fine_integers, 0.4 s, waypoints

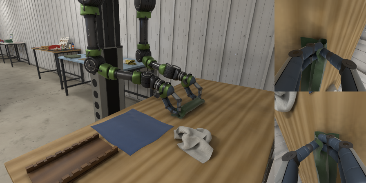R 582 -100 892, 64 0 -77, -77 0 -64, 0, tips 0 -9 144, 12 4 146, -12 3 146. L 582 137 892, 64 4 -77, 76 6 64, 0, tips 0 7 145, 12 -3 147, -12 -6 147. Base. Camera 980 -808 1279, -65 68 -34, 73 69 -1
58196,-10019,89156,-18198,18204,-6560,0,0,-923,14389,1151,353,14634,-1152,349,14616,58207,13720,89222,17590,18883,6829,0,0,726,14482,1152,-284,14720,-1152,-588,14665,0,0,0

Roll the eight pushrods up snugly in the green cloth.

58896,-9987,88594,-18171,18195,-6561,0,0,1400,13036,1152,-1602,13575,-1152,-1609,13525,58875,13767,88609,17562,18872,6845,0,0,-1803,12992,1152,1804,13536,-1151,1543,13549,0,8,2
